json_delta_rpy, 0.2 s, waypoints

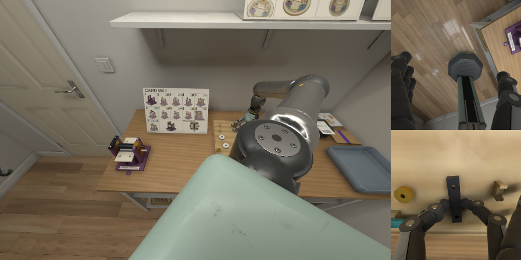R 179 -788 24, 0 -1 -100, 78 63 -1, 16, tips 0 -19 145, 23 100 132, 0 15 147, -23 100 132. L 594 192 372, 0 0 -100, 0 -100 0, 126, tips 0 76 145, 23 -74 147, 0 -74 147, -23 -74 147. Base. Head -54 48. Camera 100 -65 701, 39 -54 -75, -81 -59 0

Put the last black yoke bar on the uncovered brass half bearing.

{"right": {"position": {"x": -1.5, "y": -1.5, "z": -1.8}, "rotation": {"roll": 0.0, "pitch": 0.1, "yaw": 0.0}, "grip": 0.00, "thumb": {"thumb_x": 0.0, "thumb_y": 10.4, "thumb_z": -3.9}, "index": {"index_x": 0.0, "index_y": -8.0, "index_z": 5.6}, "middle": {"middle_x": 0.0, "middle_y": -12.0, "middle_z": -5.2}, "ring": {"ring_x": 0.0, "ring_y": -7.6, "ring_z": 6.3}}, "left": {"position": {"x": -0.2, "y": -0.3, "z": 0.4}, "rotation": {"roll": 0.0, "pitch": -0.1, "yaw": 0.0}}, "base": {"forward": -0.5, "left": -0.3, "turn_left": 0.0}}
